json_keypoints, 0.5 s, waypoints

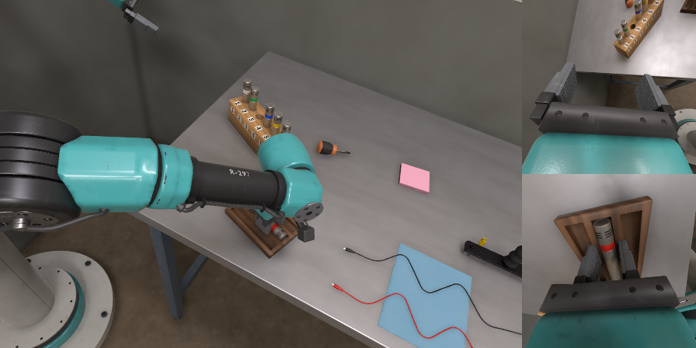R 780 -151 28, 0 0 -100, -82 -57 0, 31. L 559 262 282, 84 -15 -53, -45 -73 -52, 94. Camera 635 -546 661, 17 63 -76, 99 -13 11
{"right": {"points": [780.6, -150.9, 148.0, 801.0, -136.1, 27.9, 759.5, -165.0, 28.0]}, "left": {"points": [458.4, 280.3, 344.9, 532.8, 221.0, 252.3, 584.7, 303.7, 311.0]}}

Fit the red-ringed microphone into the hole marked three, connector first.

{"right": {"points": [780.5, -151.8, 146.0, 788.4, -145.8, 26.0, 772.0, -157.2, 26.0]}, "left": {"points": [458.5, 280.3, 344.9, 532.9, 220.9, 252.2, 584.8, 303.7, 311.0]}}
